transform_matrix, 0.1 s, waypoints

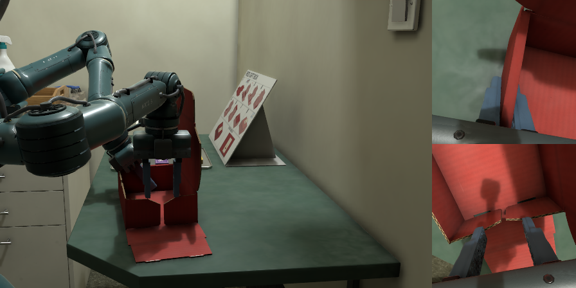R 477 -101 880, -1 0 -100, 100 6 -1, 46. L 451 124 823, 57 8 -82, 14 -99 0, 9. Base. Camera 467 -985 1185, 13 96 -23, 99 -13 1
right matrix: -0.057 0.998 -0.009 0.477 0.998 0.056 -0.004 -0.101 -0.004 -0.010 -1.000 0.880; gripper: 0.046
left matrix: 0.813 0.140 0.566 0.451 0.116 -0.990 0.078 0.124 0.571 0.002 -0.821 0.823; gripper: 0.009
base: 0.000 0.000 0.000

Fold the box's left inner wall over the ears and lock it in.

right matrix: 0.198 0.980 -0.009 0.482 0.980 -0.198 -0.001 -0.127 -0.002 -0.009 -1.000 0.897; gripper: 0.041
left matrix: 0.807 0.154 0.570 0.453 0.124 -0.988 0.090 0.129 0.577 -0.002 -0.817 0.820; gripper: 0.006
